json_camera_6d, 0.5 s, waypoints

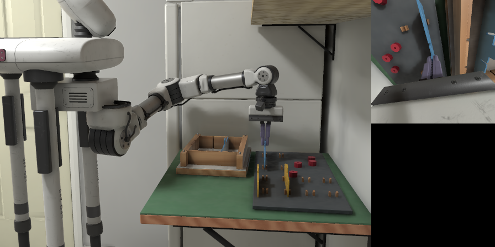R 268 61 1514, 0 98 18, -99 -3 17, 2. Base. Camera 1303, -1 -98 -18
{"arm": {"position": [0.268, 0.061, 1.514], "rotation": [-0.168, 0.179, -0.969, -0.986, -0.026, 0.166], "gripper": 0.002}, "base": [0.000, 0.000, 0.000]}

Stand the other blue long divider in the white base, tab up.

{"arm": {"position": [0.203, 0.003, 1.518], "rotation": [-0.176, 0.178, -0.968, -0.984, -0.026, 0.174], "gripper": 0.000}, "base": [0.000, 0.000, 0.000]}
